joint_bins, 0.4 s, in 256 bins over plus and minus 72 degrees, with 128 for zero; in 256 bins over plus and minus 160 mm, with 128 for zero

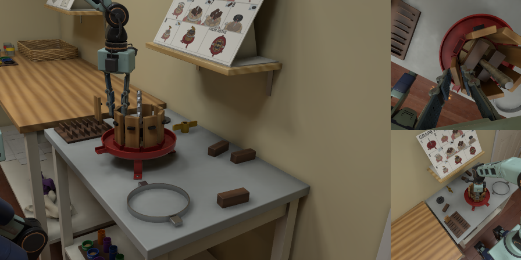R joints -5 14 -14 118 5 49 -60, 431 -51 165, 0 1 -100, 74 -67 -1, 26. Torso joints 294. Base. Camera 19 -1106 550, 51 77 -37, 84 -54 5

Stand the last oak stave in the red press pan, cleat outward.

126 123 128 124 125 137 134 48 128 128 128 128
